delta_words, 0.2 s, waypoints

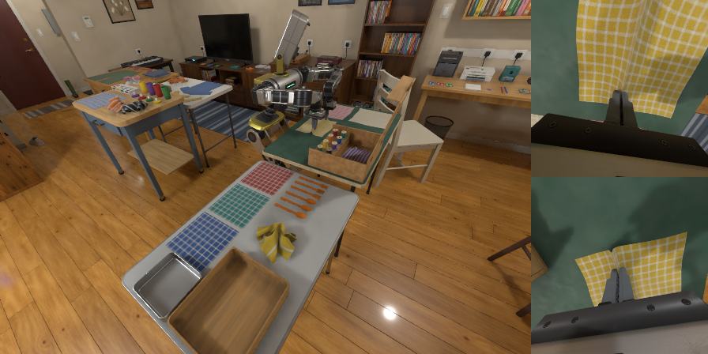R 276 694 1329, 0 100 1, -80 0 60, 2. L 378 696 1466, 0 100 0, -80 0 60, 2. Base. Camera 728, -4 63 77, 100 7 0

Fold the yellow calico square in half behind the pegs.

R right 3 up 16 near 3 tipaway 0 open 1 L right 4 up 16 near 2 tipaway 0 open 1
